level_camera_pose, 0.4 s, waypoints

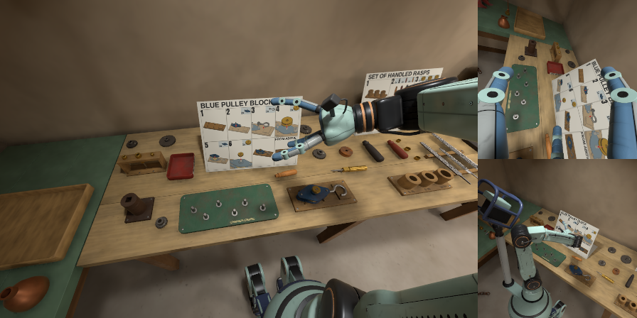R 112 289 314, -84 49 24, 30 5 95, 142, tips 0 -82 147, 71 41 147, -71 41 147. Base. Camera 624, 0 78 63, 100 0 0
R528572329416549524530505595142t500500500i500500500m500500500 B500500500

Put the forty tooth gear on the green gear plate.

R528575329
